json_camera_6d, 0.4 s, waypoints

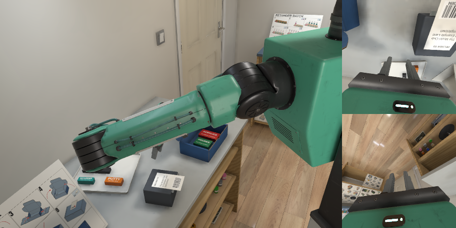R 627 -1 1291, -5 61 79, -95 22 -23, 26. L -60 162 1116, -19 78 60, -39 50 -77, 41. Base. Camera 1649, -7 -85 -52
{"right": {"position": [0.627, -0.001, 1.291], "rotation": [0.318, 0.762, -0.564, -0.947, 0.223, -0.233], "gripper": 0.026}, "left": {"position": [-0.060, 0.162, 1.116], "rotation": [0.901, 0.379, -0.211, -0.391, 0.501, -0.772], "gripper": 0.041}, "base": [0.000, 0.000, 0.000]}

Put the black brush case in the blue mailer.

{"right": {"position": [0.627, -0.001, 1.291], "rotation": [0.319, 0.762, -0.564, -0.947, 0.224, -0.232], "gripper": 0.026}, "left": {"position": [-0.210, 0.162, 1.151], "rotation": [0.952, 0.297, -0.073, -0.226, 0.521, -0.823], "gripper": 0.041}, "base": [0.000, 0.000, 0.000]}
